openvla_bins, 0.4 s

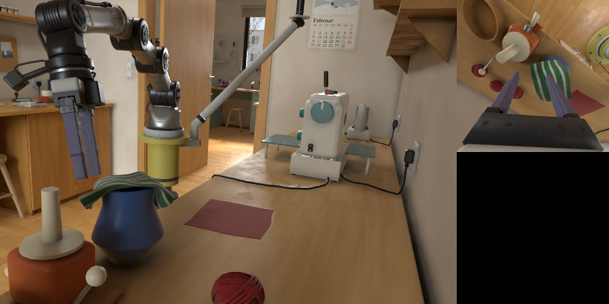R -222 28 548, 15 99 4, -9 -2 100, 57. Camera 341, 6 -97 -22

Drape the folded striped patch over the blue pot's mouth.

124 93 120 118 126 142 224
